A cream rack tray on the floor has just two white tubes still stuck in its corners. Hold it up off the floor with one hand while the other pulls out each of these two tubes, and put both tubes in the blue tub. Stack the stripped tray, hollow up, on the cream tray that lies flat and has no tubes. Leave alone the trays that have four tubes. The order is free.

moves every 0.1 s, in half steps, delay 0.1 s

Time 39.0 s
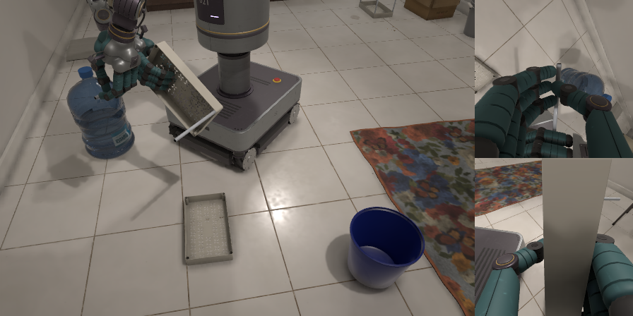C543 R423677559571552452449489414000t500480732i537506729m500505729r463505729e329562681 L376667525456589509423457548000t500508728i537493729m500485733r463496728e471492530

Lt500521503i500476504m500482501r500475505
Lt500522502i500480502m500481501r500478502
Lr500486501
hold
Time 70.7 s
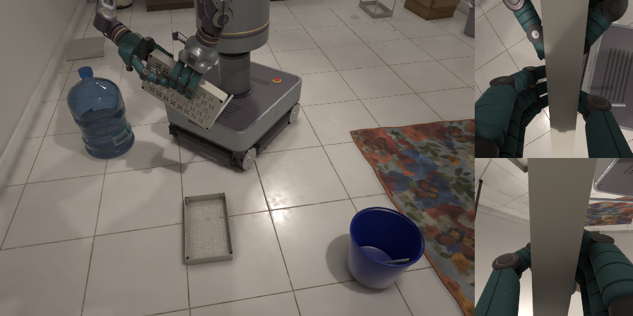C543 R423677559571552452550511586000t500478733i537508731m500507730r463505730e351604709 L443682550457589513540505592000t500512731i537484733m500486732r463487732e501496518

R493490517t500499499i500503500m500503500r500503500
R489488521t500494499i500511502m500512502r500514502e505500521
R486484522t500488498i500518502m500520503r500522503e509504524
R482480526t500482498i500523503m500524504r500523504e512506528
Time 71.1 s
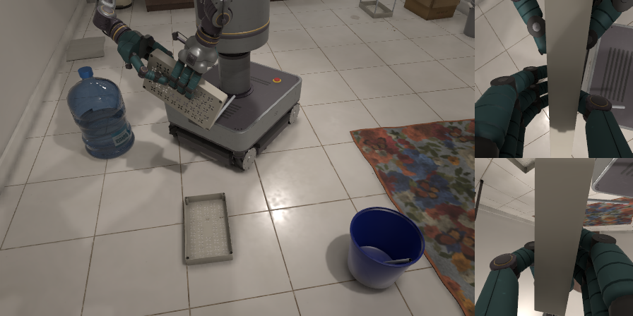C543 R422675562571552452551511586009t500473733i537512731m500511730r463509730e351603712 L443682550457589514540505591000t500512731i537486733m500486732r463487732e501496518

R476476527t500478497i500523502m500525503r500524503e516508531
R465470531t500474497i500522502m500523502r500523502e521512536
R454462533t500480499i500520501m500522501r500523501e526516538
R441454542t500490501i500516500r500517500e532520541
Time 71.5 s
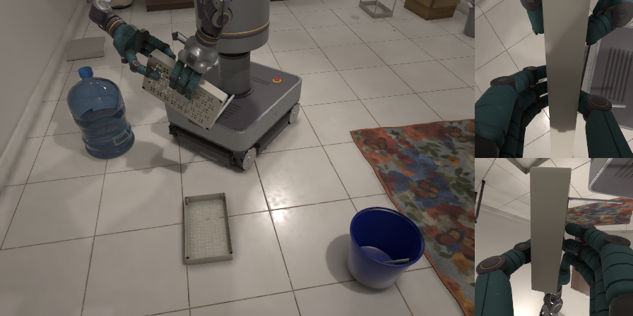C543 R415670569570552451551511586067t500447730i537542735m500543734r463541735e356605722 L443682549457589514540505591000t500512731i537485733m500486732r463488732e501496518

R434448547t500498502e536524540
R428446550e537526536
R425444551t500502501e536526528 L502496500502496500500
R423442551m500501500e531524519 L502496500509482497500
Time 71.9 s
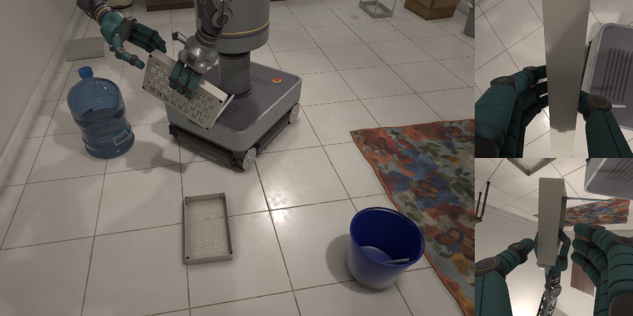C543 R403661577570552451551511585084t500441732i537555735m500554734r463554735e361608729 L443682549458589514540505591000t500512731i537485733m500486732r463488732e501496518

R425442551e526520512 L502496500517464495500
R432446548e517516505 L502496500528442490500
R441452542503500496500e508506503 L500496500536424489500
R466470525514508490500e481476507 L502496500540416488500
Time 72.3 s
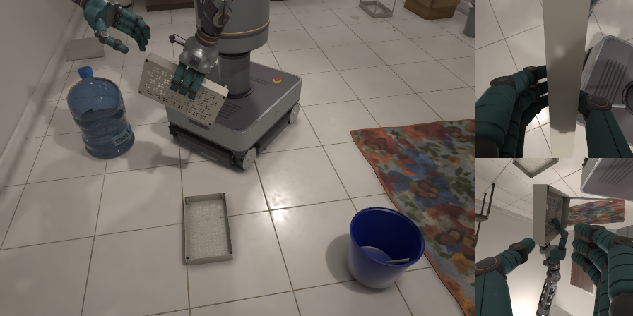C543 R387650588570552451551511585084t500443732i537555735m500554734r463555734e367611734 L443682549458590513516493598000t500512731i537485733m500486732r463488732e505497517

R489488508529518480500e466456511 L502496500540414490500
R500496498548532467500e465456507 L502496500540414490500
R500496498559544458500 L502496500540416490500
R500496502566548455500e476464509 L502496500542416490500
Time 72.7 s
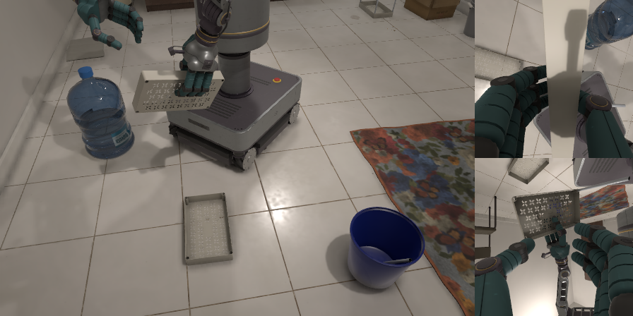C543 R383646591571551452562487578084t500443732i537555735m500554734r463555734e363605737 L443682549458590513455467583000t500512731i537485733m500486732r463488732e514500515

R502496502568548454500 L502496500540416490500
R502496500568550454500e475462506 L502496500540416490500
R502496500567550456500 L500496500540416490500
R502496502566548455500e475460504 L502496500540416490500
